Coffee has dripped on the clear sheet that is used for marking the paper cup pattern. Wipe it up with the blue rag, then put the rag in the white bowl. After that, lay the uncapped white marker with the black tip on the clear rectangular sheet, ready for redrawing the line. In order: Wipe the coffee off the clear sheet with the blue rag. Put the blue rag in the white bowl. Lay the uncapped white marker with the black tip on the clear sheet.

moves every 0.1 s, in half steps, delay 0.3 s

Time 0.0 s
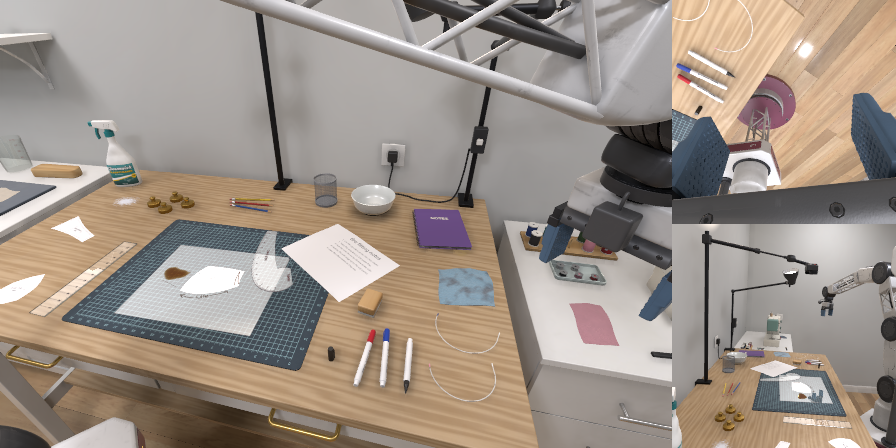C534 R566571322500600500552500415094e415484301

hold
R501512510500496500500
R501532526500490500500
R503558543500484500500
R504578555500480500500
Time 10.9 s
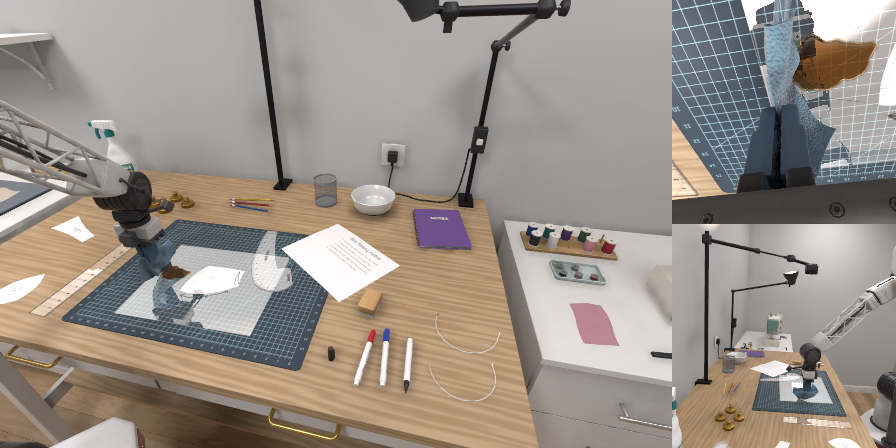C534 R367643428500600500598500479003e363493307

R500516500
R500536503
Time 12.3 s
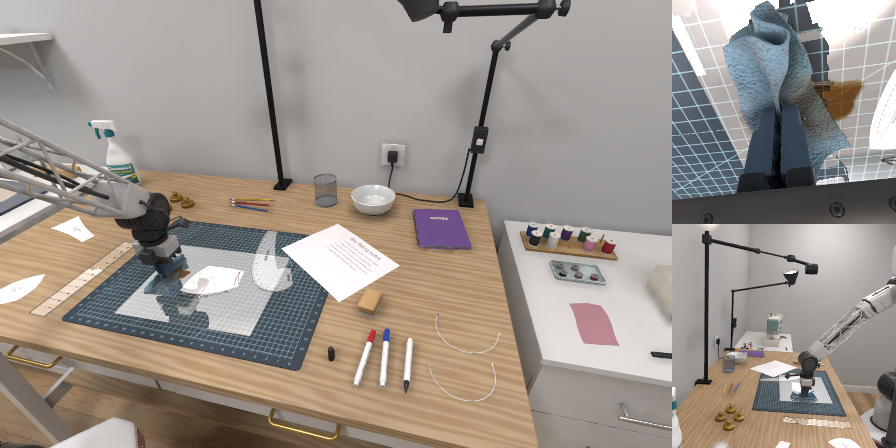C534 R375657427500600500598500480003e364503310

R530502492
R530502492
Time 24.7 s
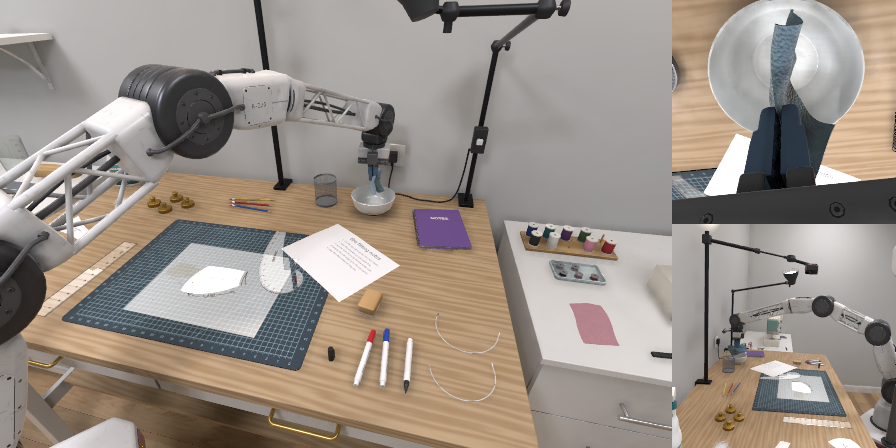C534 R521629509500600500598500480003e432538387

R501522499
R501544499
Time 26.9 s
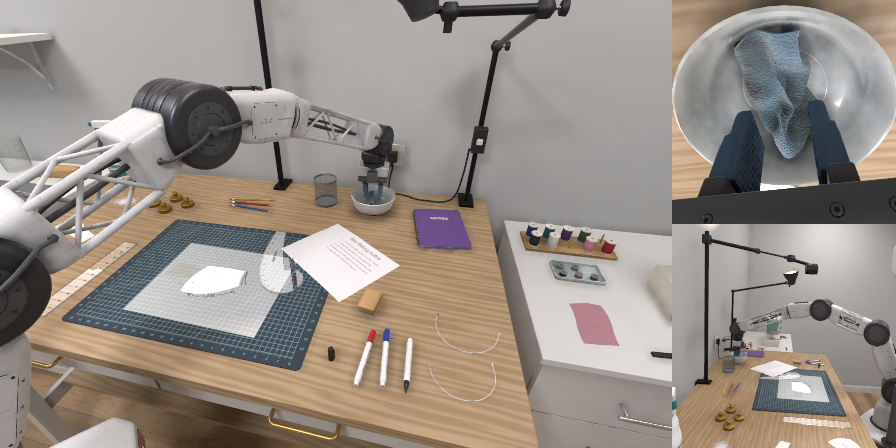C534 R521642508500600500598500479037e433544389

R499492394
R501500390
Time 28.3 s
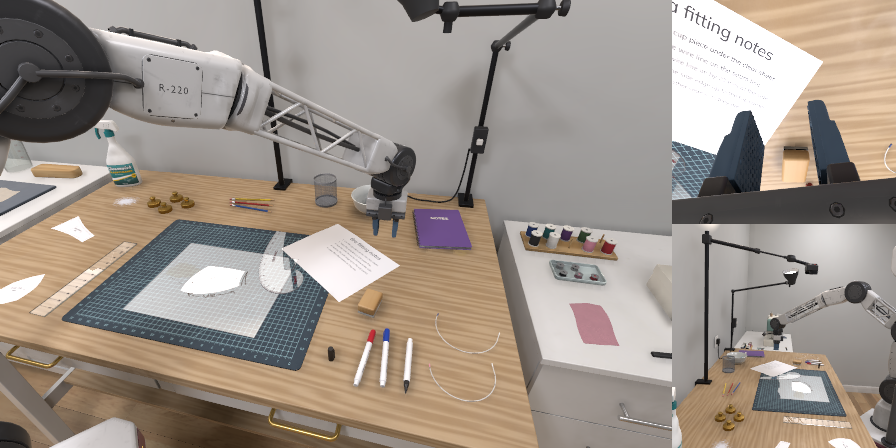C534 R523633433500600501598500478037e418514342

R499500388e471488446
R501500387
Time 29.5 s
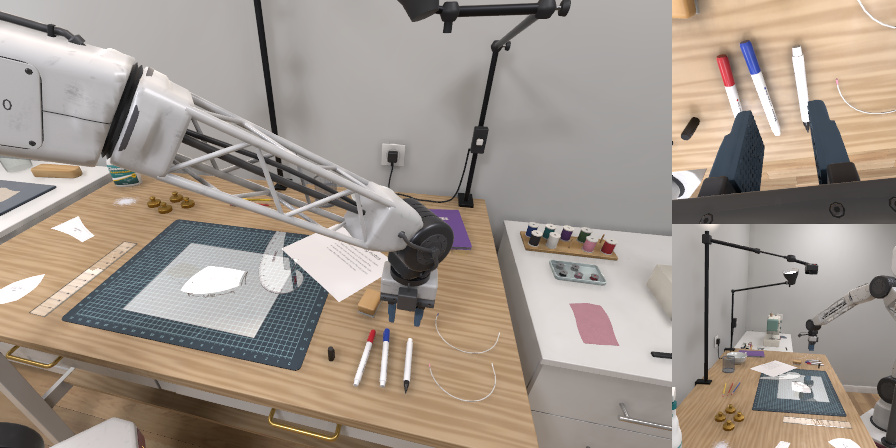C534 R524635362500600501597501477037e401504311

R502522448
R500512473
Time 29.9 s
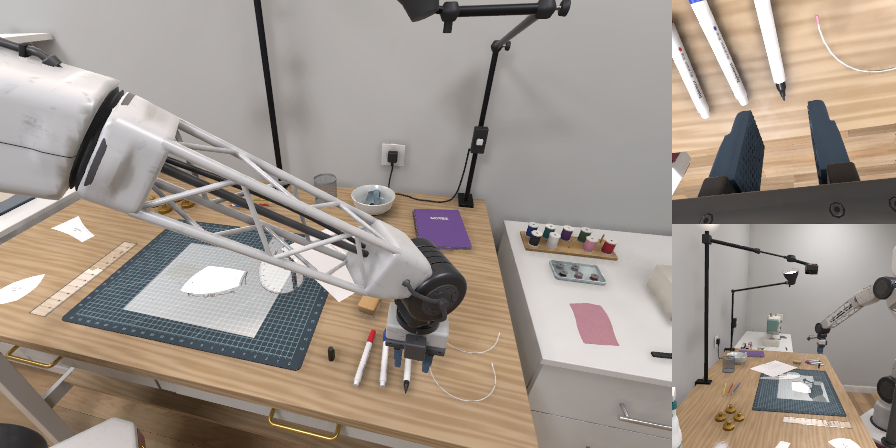C534 R525641344500600501597500476037e400505305

hold
R500500500
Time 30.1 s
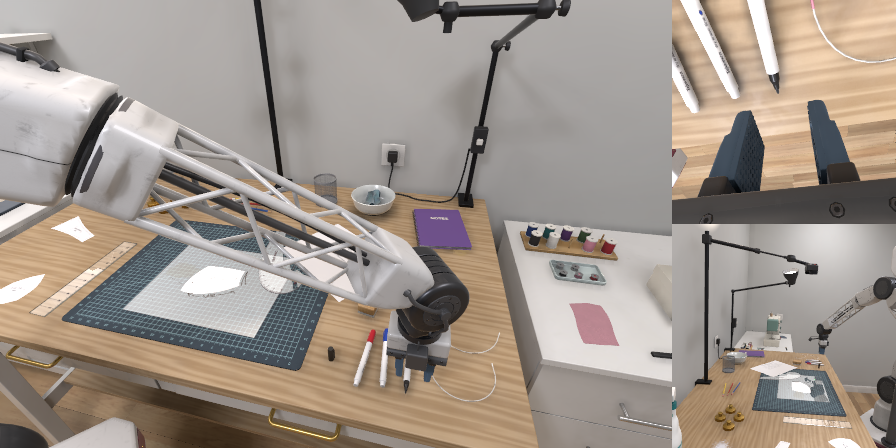C534 R525642342500600500597500476037e400506305

R500502503
R503514519
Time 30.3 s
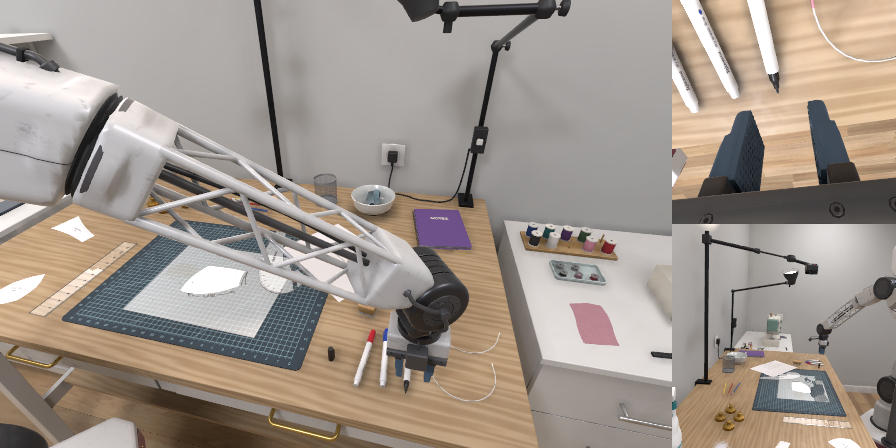C534 R525642342500600500597500476037e400506305

R506528537500502500500
R507538550500504500500
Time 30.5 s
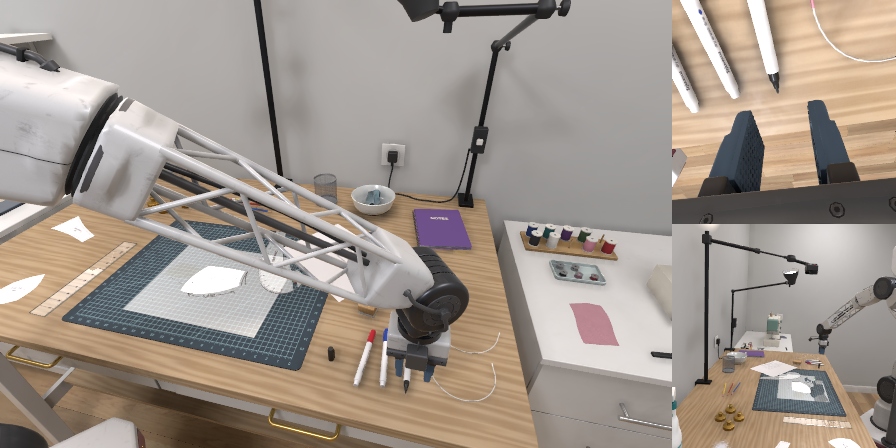C534 R525642342500600500597500476037e400506305

R508540554500504500500
R506544546
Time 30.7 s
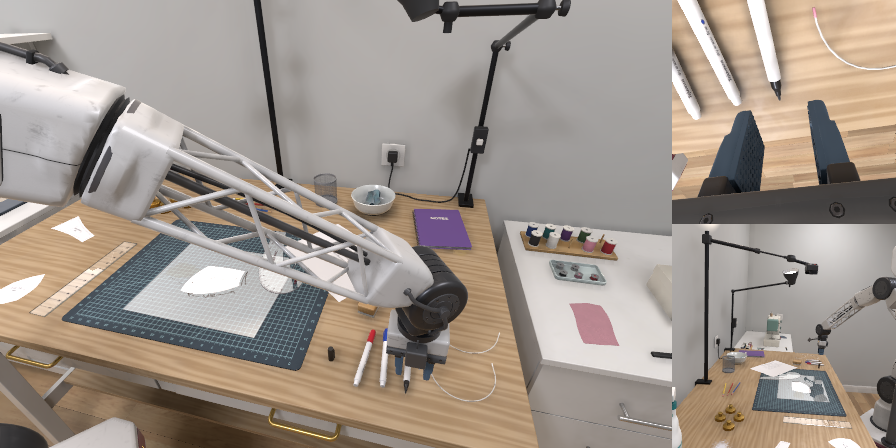C534 R525644345500600500597500476037e401506305

R503546530
R502542514
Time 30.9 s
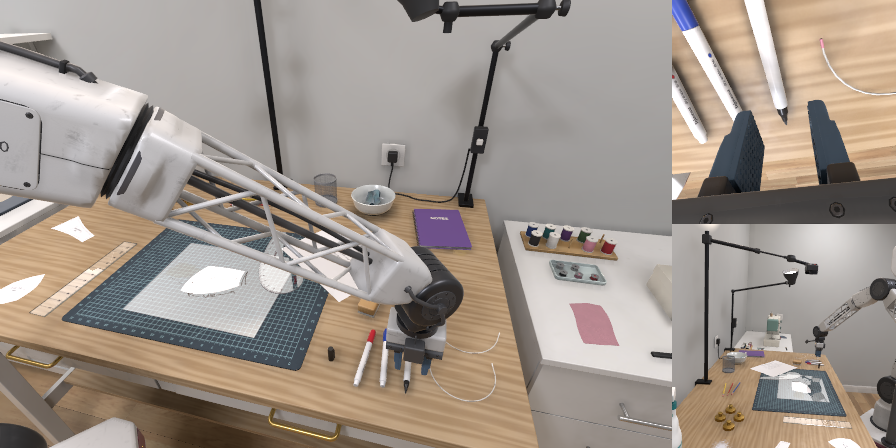C534 R526648350500600500597500474037e404508308

R502536506
R501520501
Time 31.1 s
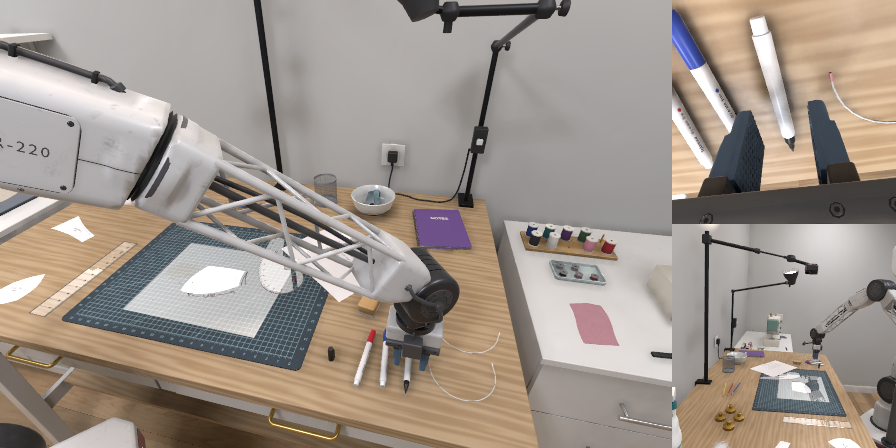C534 R526653354500600500597500474037e408509310

R500506500500502500500
hold
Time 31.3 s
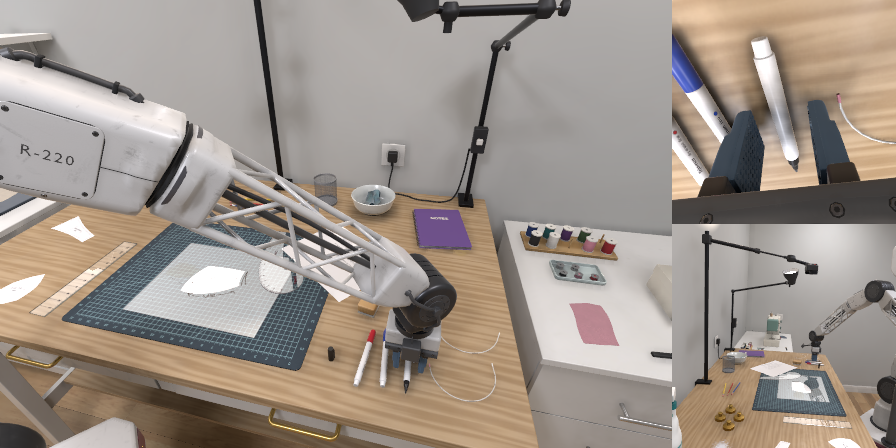C534 R527657356500600500597500474037e411511312

R500500500500500500464
R500500500
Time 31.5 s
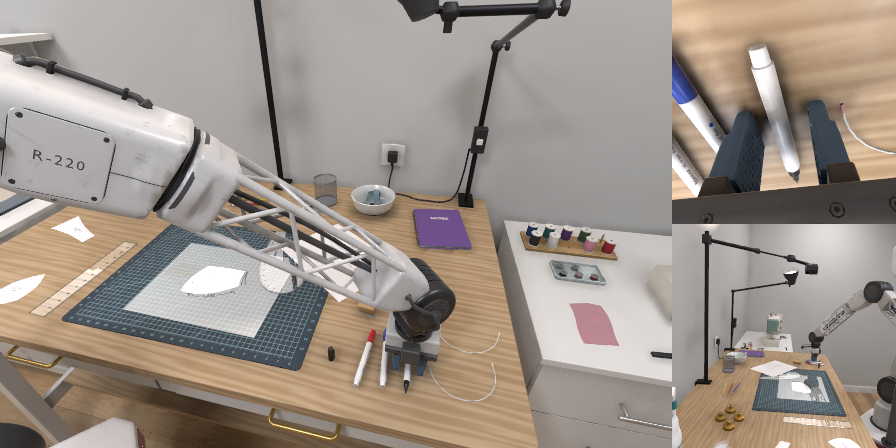C534 R527659356500600500597500474037e412512312

hold
hold
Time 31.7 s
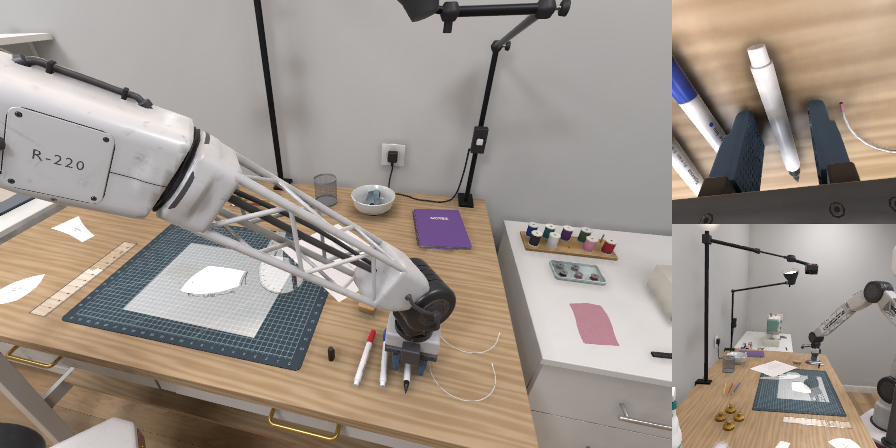C534 R527659356500600500596500473037e412512312

hold
hold
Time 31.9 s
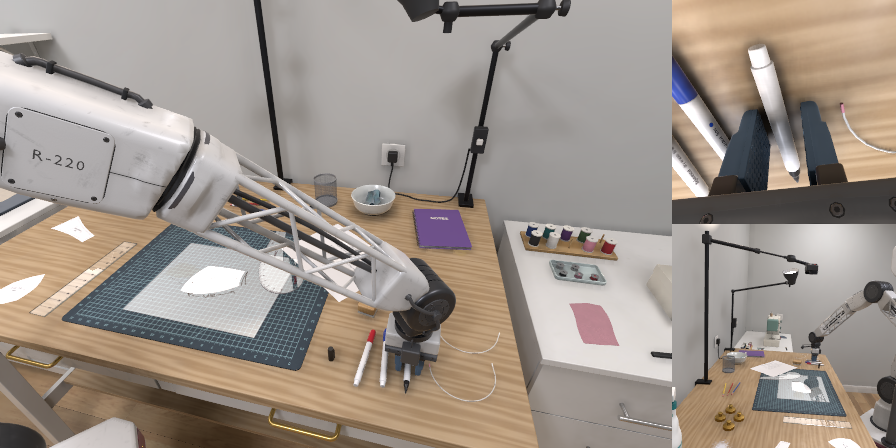C534 R527659356500600500596500474020e412512312

hold
hold
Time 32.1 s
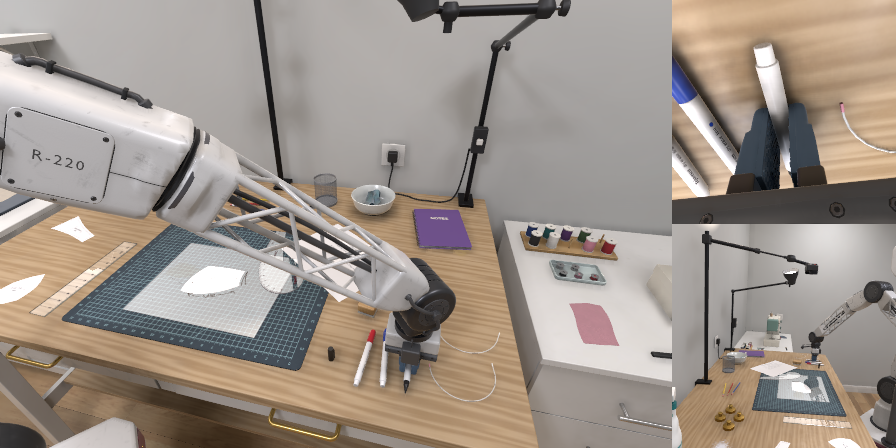C534 R527659356500600500596500474011e412512312

R500476500
R496448501
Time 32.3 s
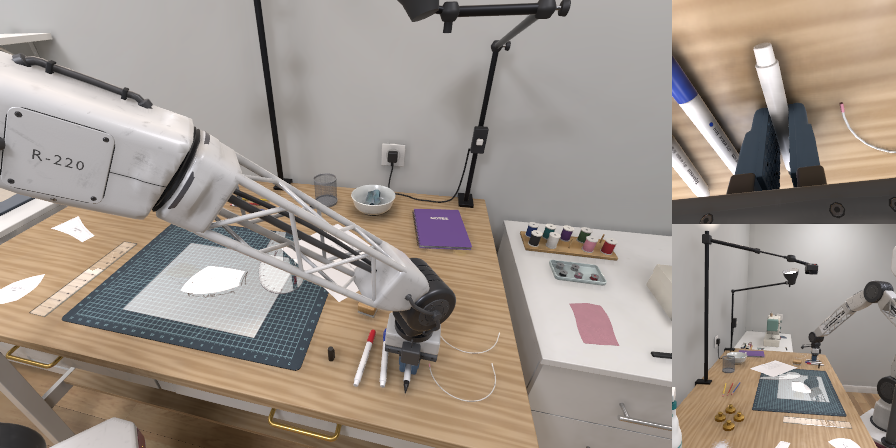C534 R527659356500600500596500474011e412512312

R481428509
R461426519
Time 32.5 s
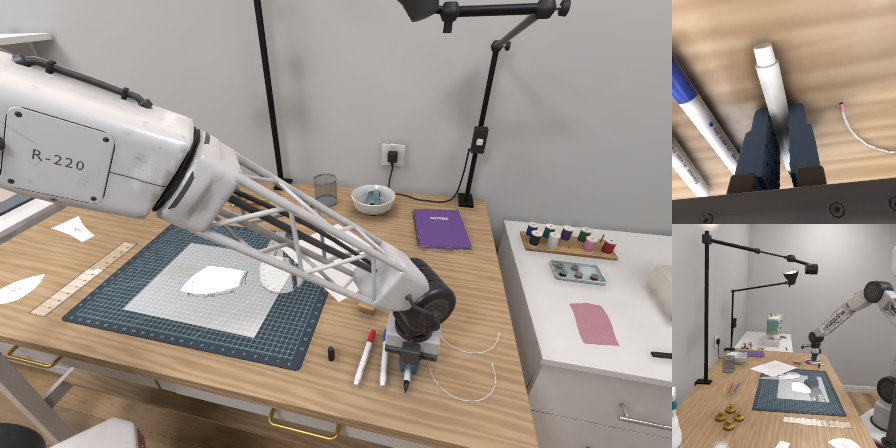C534 R527659356500600500596500474011e412512312

R434438532e422476484
R411456542
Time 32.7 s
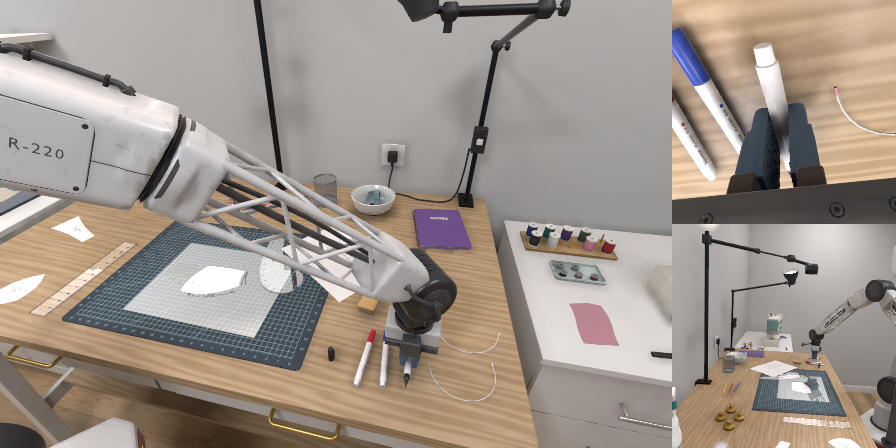C534 R526652356500600500596500474011e409510311

R397476546
R397486549
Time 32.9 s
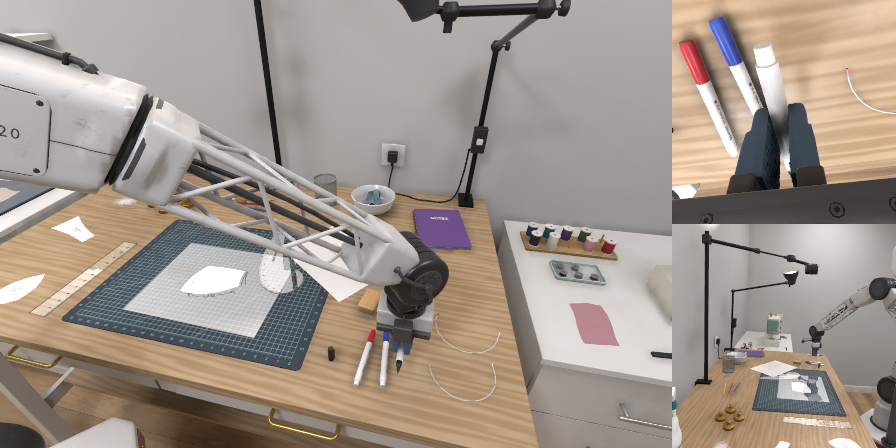C534 R521644358500600500596500474011e403507310

R397496549
R394500549
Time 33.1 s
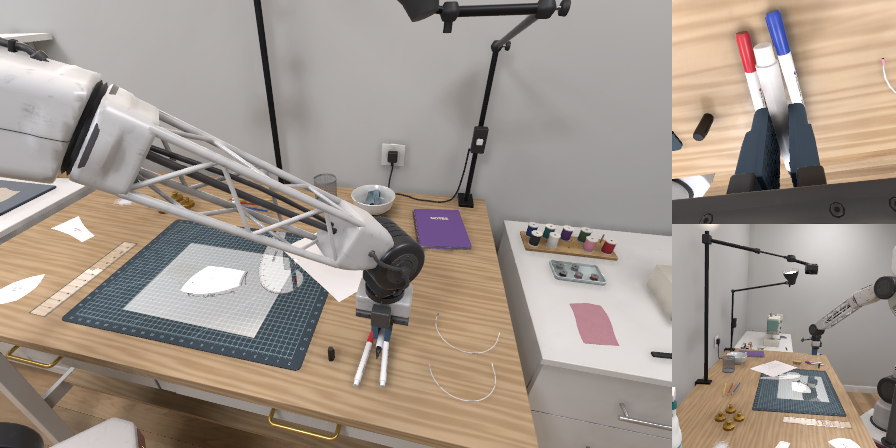C534 R511640363500600500596499474011e394505308

R394500549
R394500549
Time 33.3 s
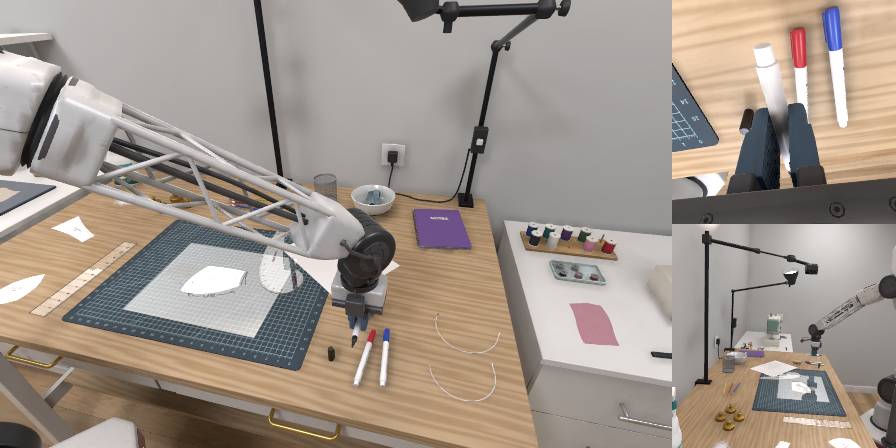C534 R500639368500600500596499474011e387503306

R395500551e448500474
R395502551
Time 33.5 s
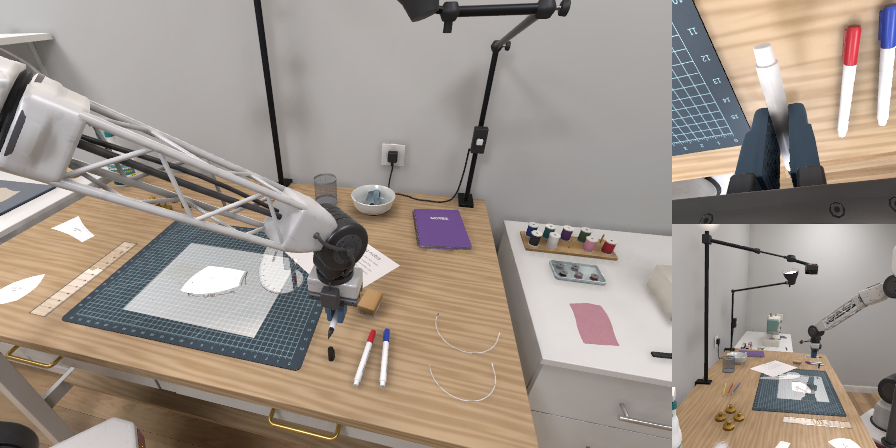C534 R488639373500600500596499474011e380502304

R397502549
R395502548
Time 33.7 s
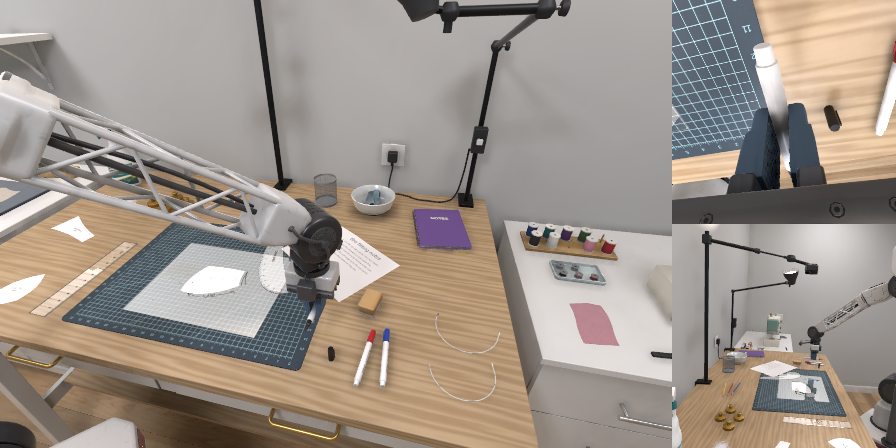C534 R477639378500600500596499474011e374501302

R394500549
R395502551
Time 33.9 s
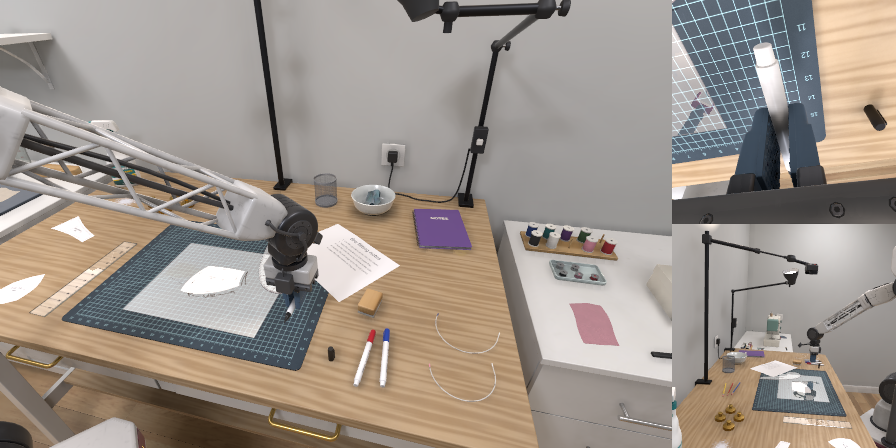C534 R466639383501600500596499473011e369501299

R395506551
R397516549
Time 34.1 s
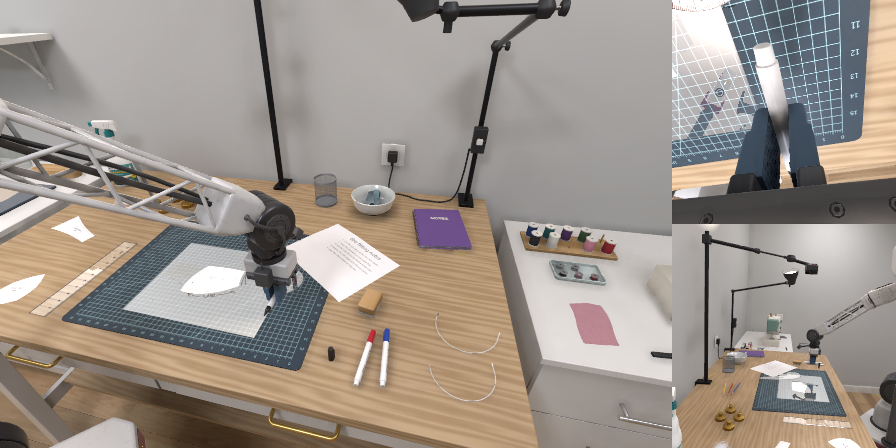C534 R455639387501600500596499474011e365501296

R402530547e498510494
R410542543
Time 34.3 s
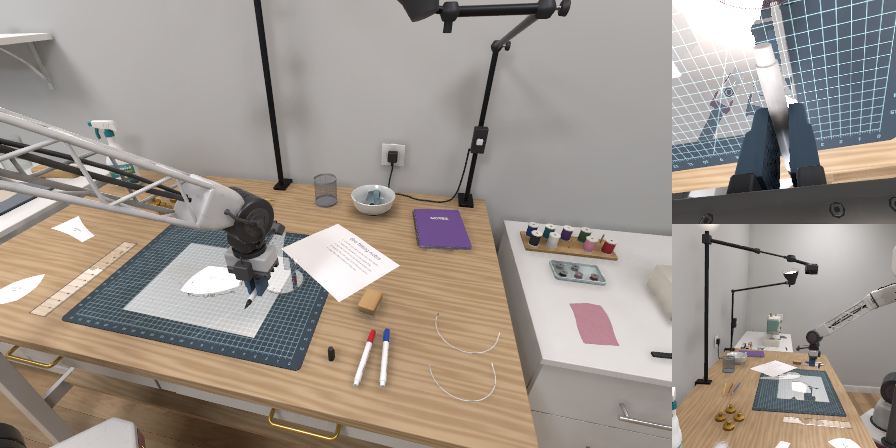C534 R444639393501600500596499474011e363501294

R430542533
R451534523
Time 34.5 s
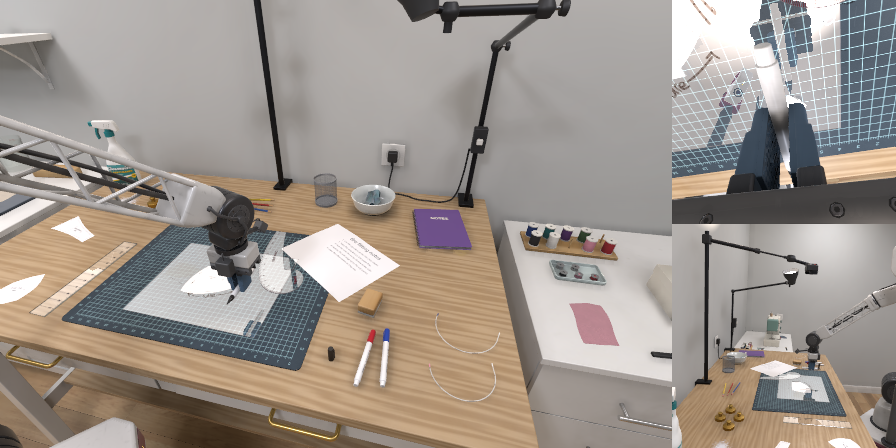C534 R433641397501600500596499474011e362501292

R475518511
R491506505
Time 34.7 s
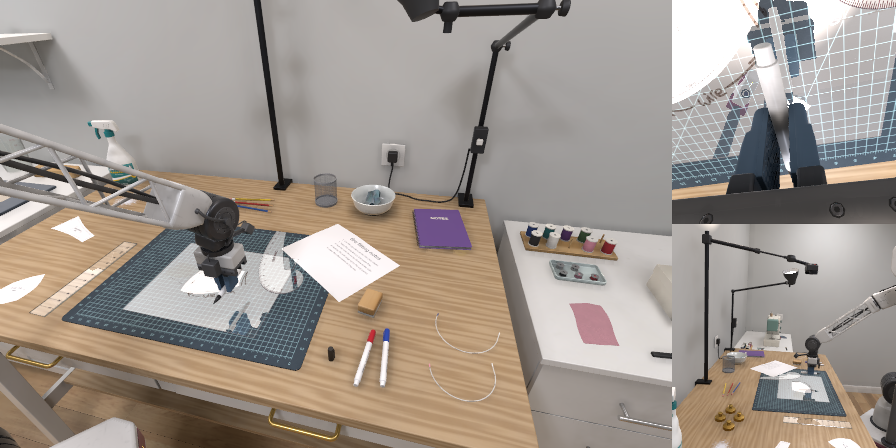C534 R424646401500600499596499474012e362502292

hold
hold
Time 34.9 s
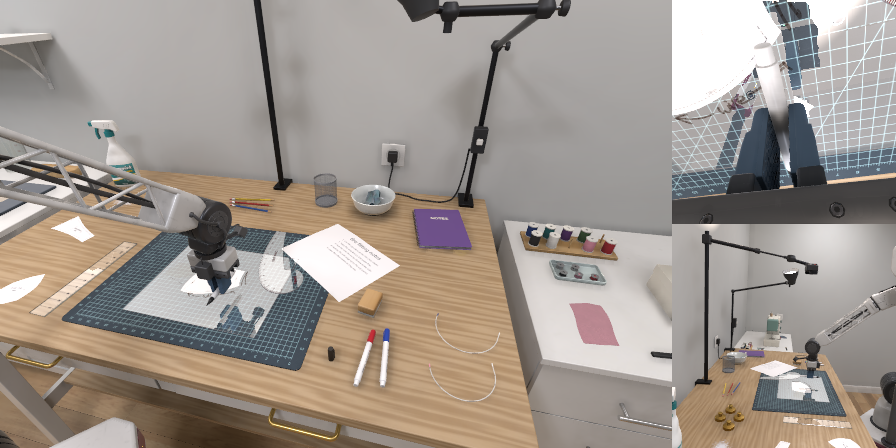C534 R420649403500600500596500474012e363503294

hold
R501514499
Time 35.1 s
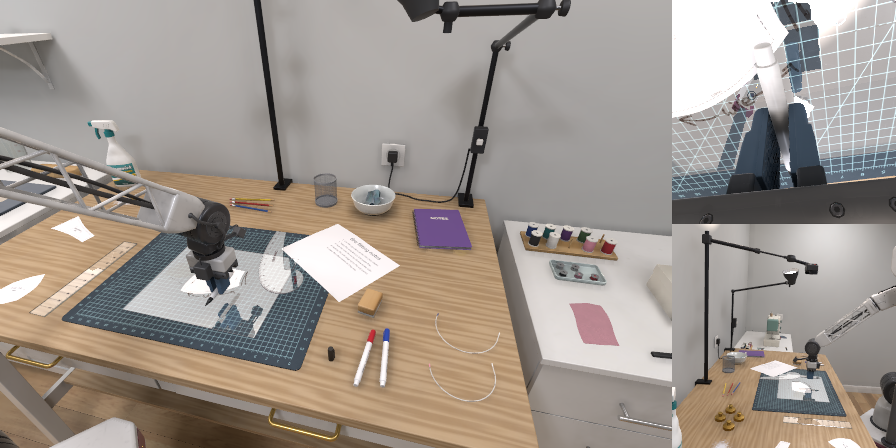C534 R419649403500600500596500474012e363503294

R501528499
R500534500
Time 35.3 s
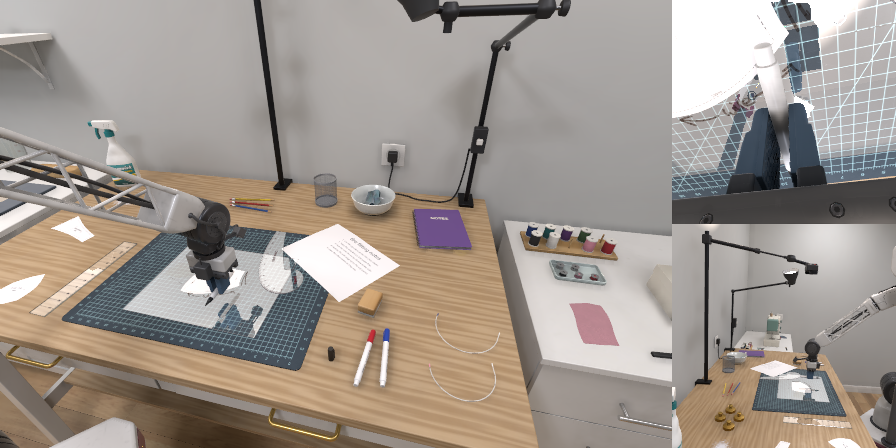C534 R419649403500600500596500474012e363503294

R500532500
R500526500
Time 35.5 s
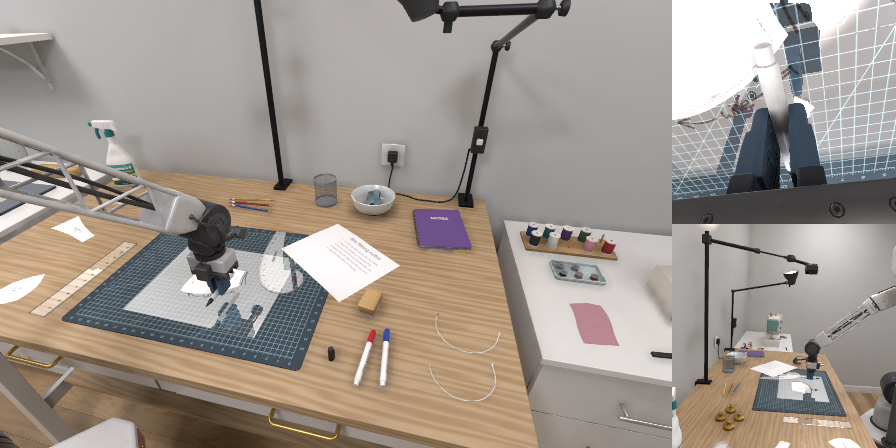C534 R420651403500600500596500474012e363503295

R500518500
R500508500
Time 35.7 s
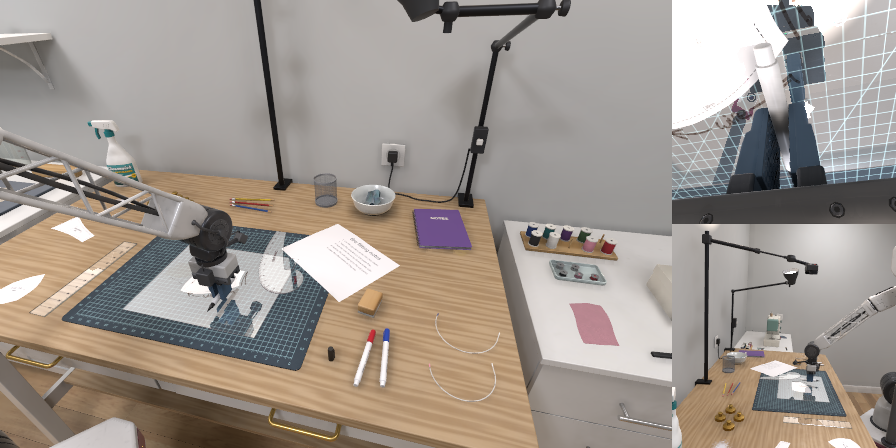C534 R420655403500600500596500474012e364504297

hold
hold
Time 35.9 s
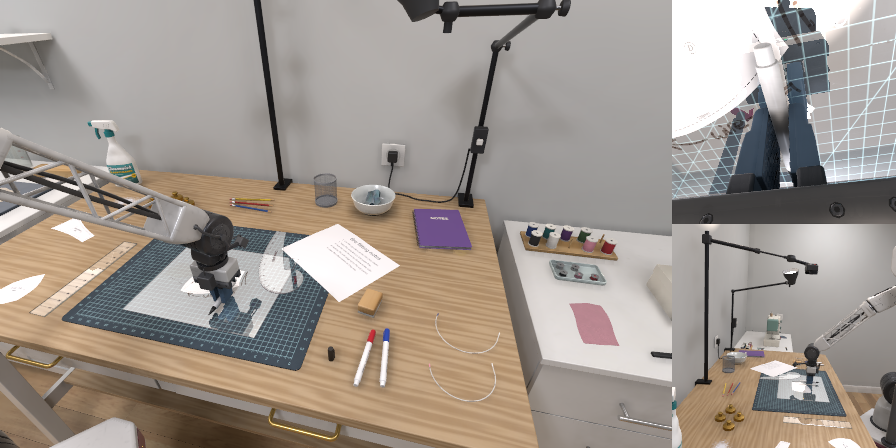C534 R420657403500600500596500474012e365504299

R500500500500500500525
hold
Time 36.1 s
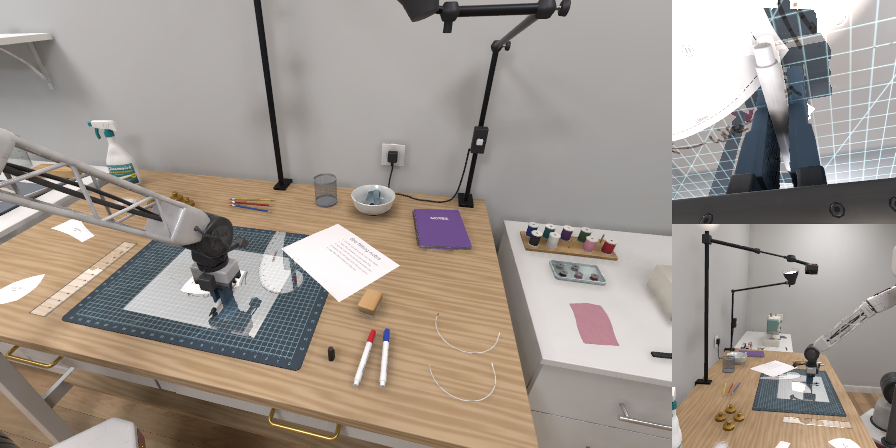C534 R420658403500600500596500474012e366504299

hold
hold
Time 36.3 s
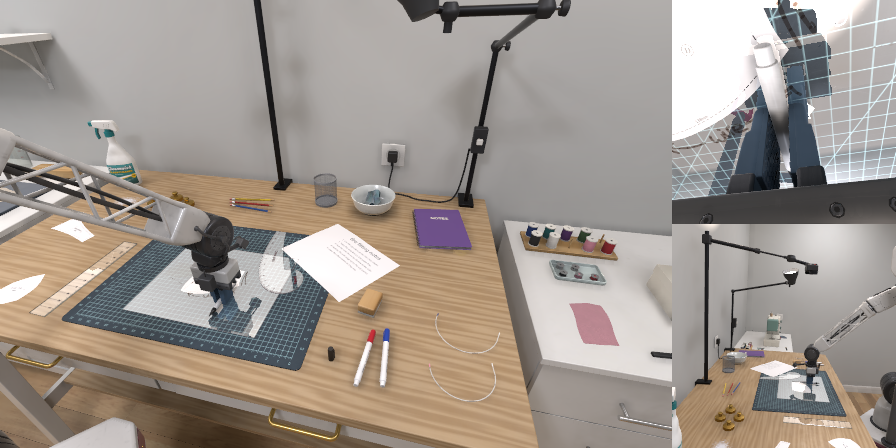C534 R420658403500600500596500474012e366504299

hold
hold
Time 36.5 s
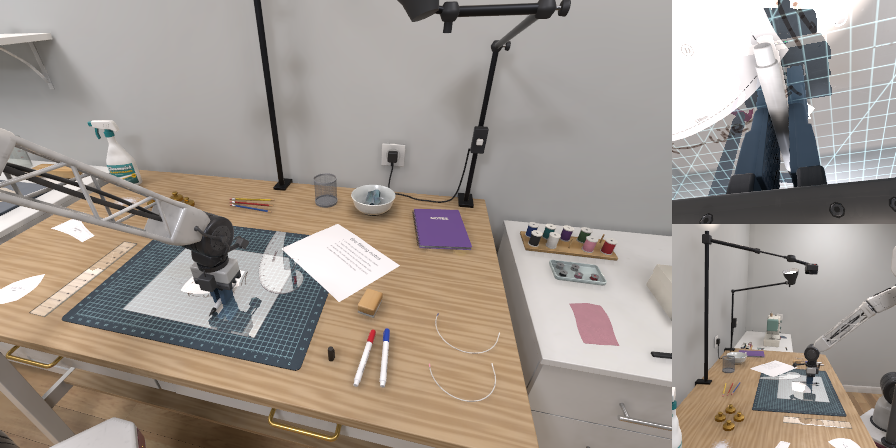C534 R420658403500600500596500474012e366504299

R500498500
R500482500
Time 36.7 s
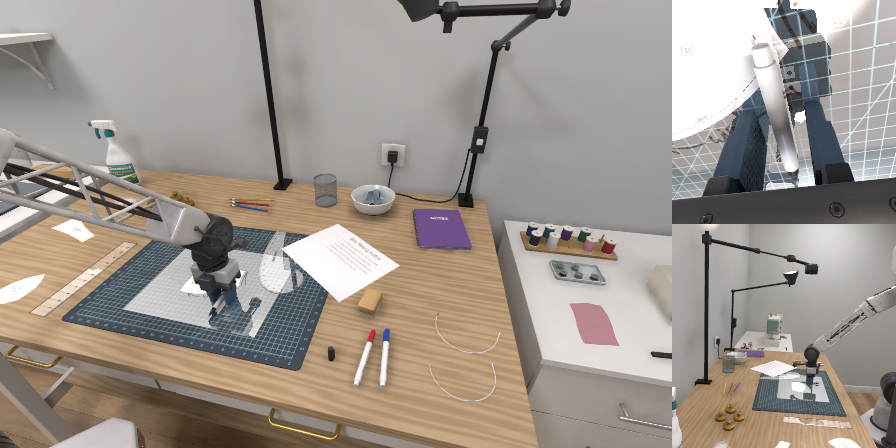C534 R420658403500600500596500474037e366504299

R500462500
R499440496
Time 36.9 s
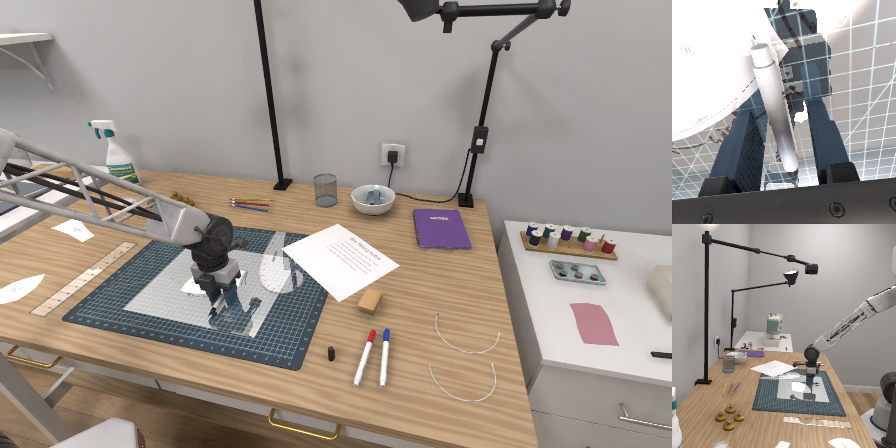C534 R420658403500600500596500474037e366504299

R498426491
R494418478e464490433
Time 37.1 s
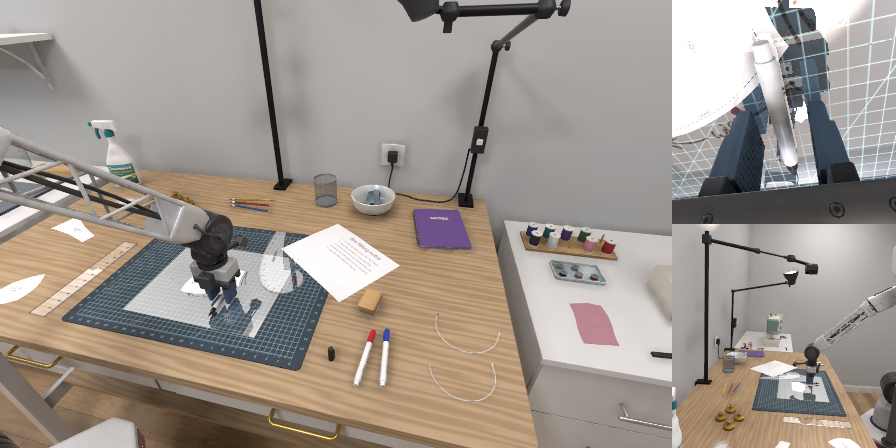C534 R420655403500600500596500474037e365504298

R491416465
R487422458
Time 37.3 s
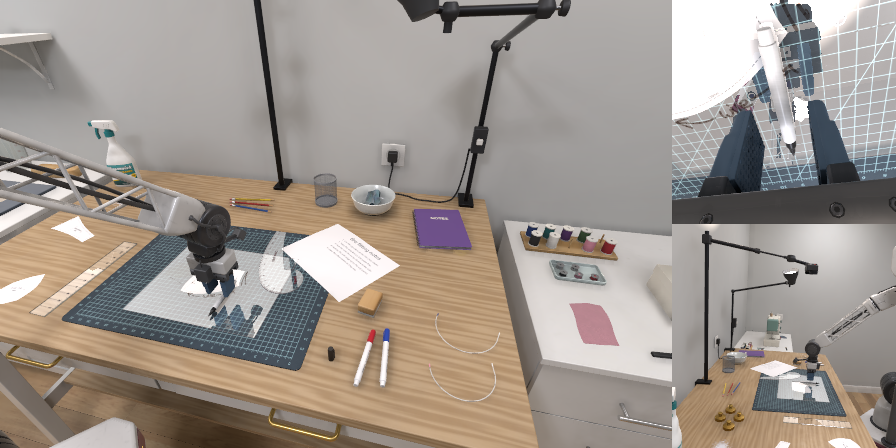C534 R419649403500600500596500474037e363503295

R487428458
R489444467
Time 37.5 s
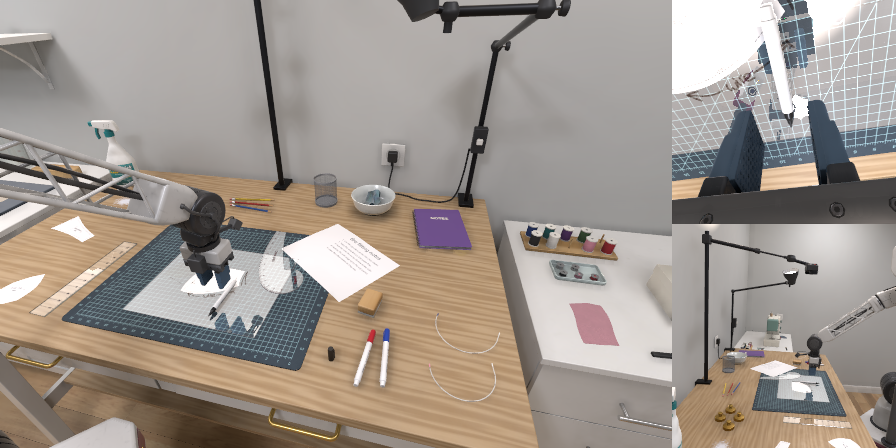C534 R419640400500600500596500474037e360501288

R493462477
R498482489
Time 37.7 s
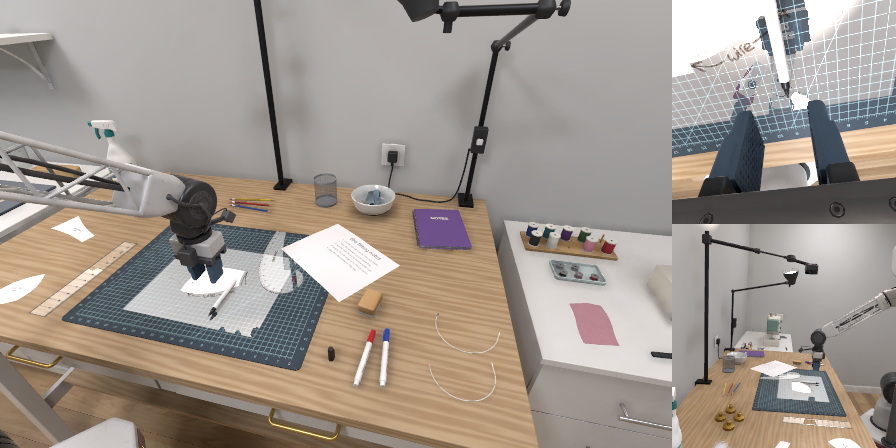C534 R417632396500600500596500474037e355500279

hold
R500500500
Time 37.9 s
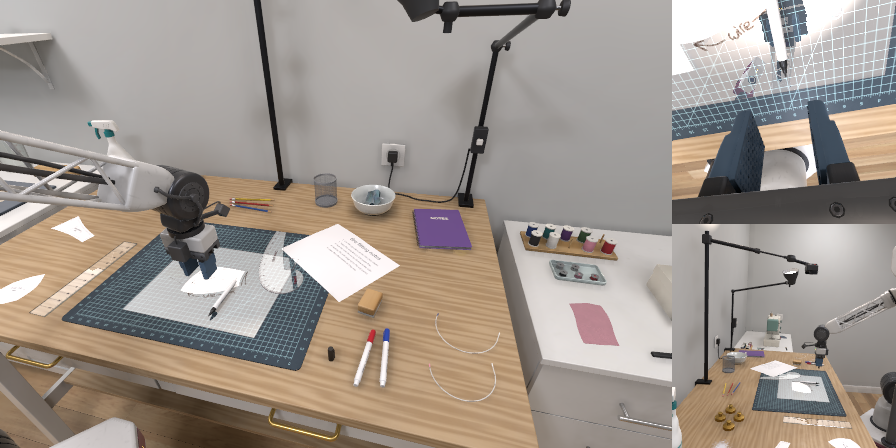C534 R416626392500600500596500474037e352500273

hold
hold
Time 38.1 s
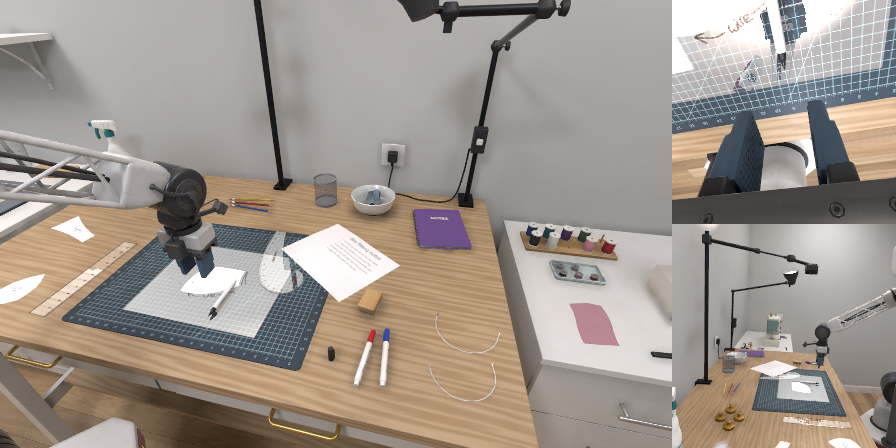C534 R416625391500600500596500474037e350500271

hold
hold
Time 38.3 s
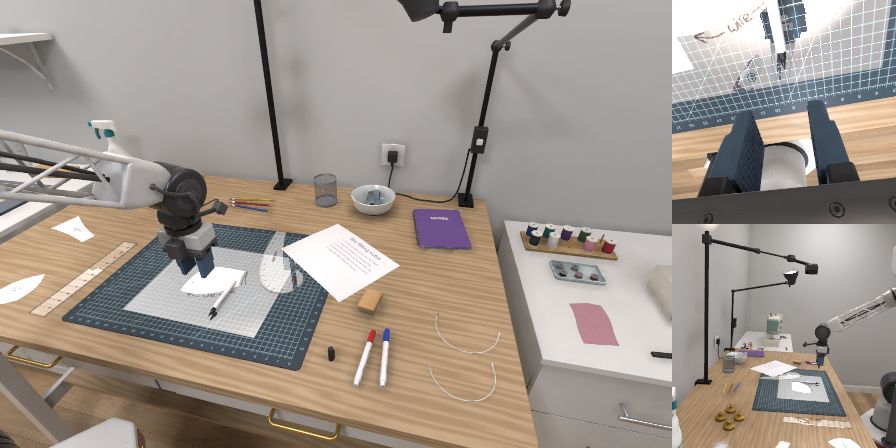C534 R416624391500600500596500474037e350500271

hold
hold
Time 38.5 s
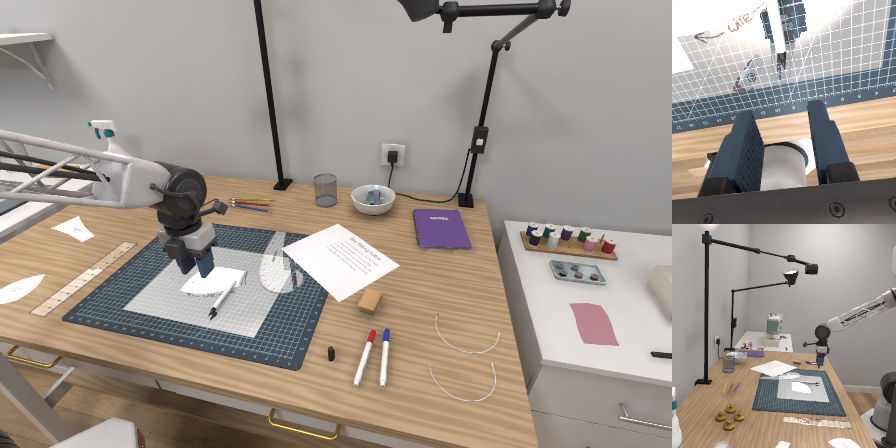C534 R416624391500600500596500474037e350500271

hold
hold
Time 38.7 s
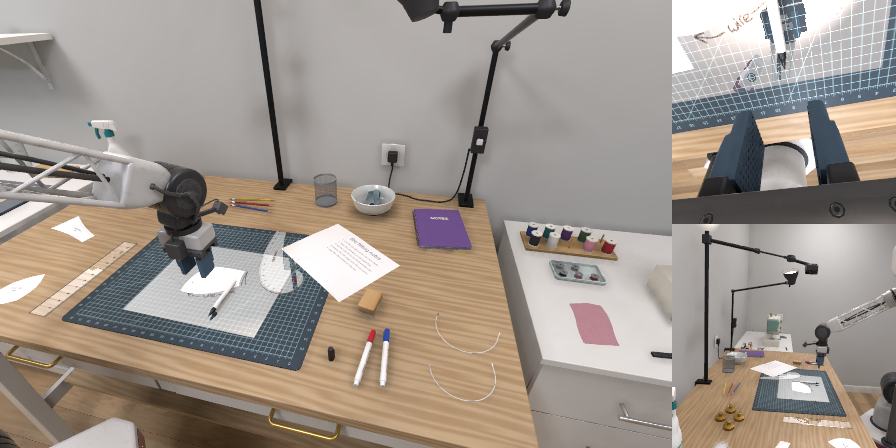C534 R416624391500600500596500474037e350500271

hold
hold
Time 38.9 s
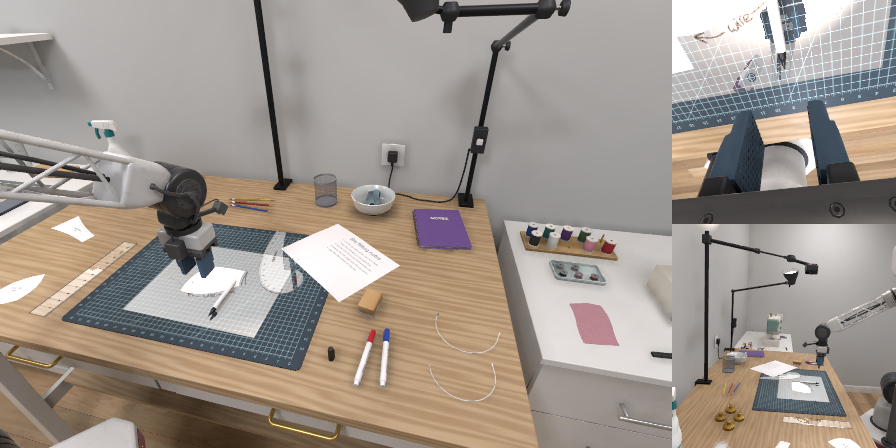C534 R416624391500600500596500474037e350500271

hold
hold
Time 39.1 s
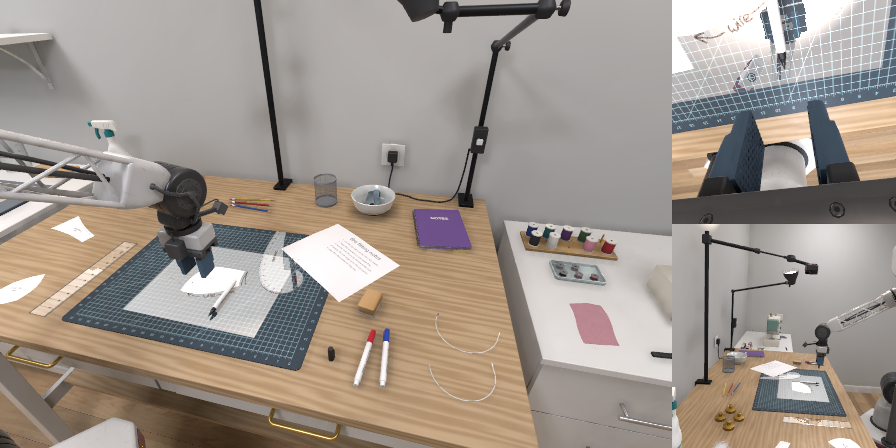C534 R416624391500600500596500474037e350500271

hold
hold
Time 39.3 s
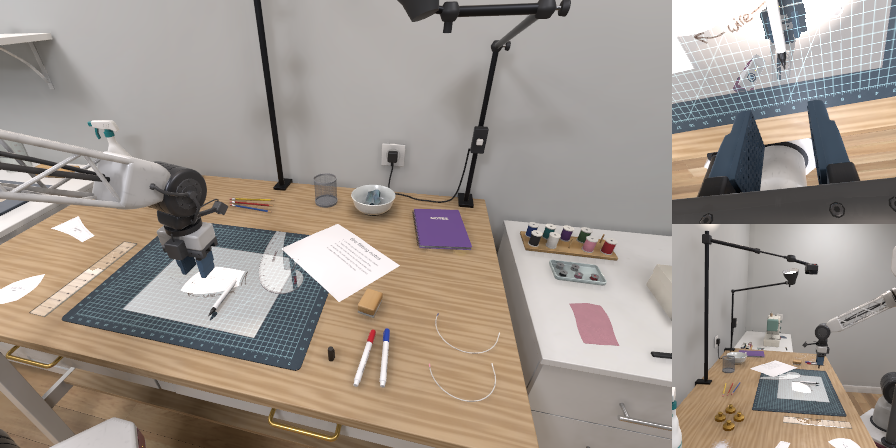C534 R416624391500600500596500474037e350500271

hold
hold
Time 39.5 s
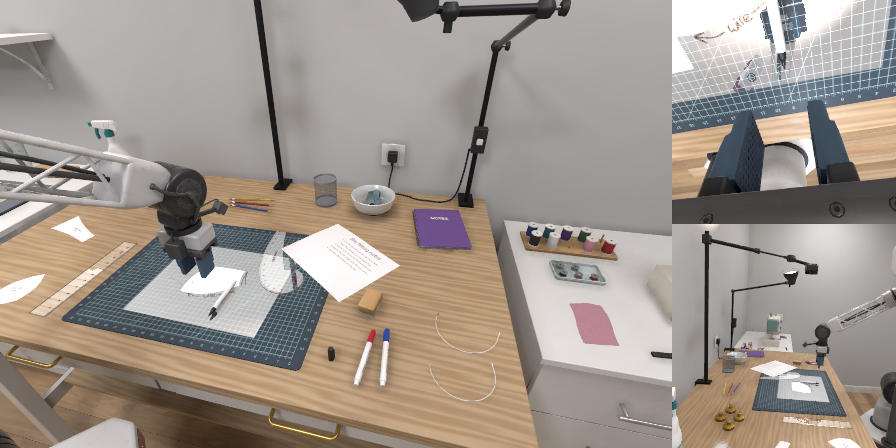C534 R416624391500600500596500474037e350500271

done
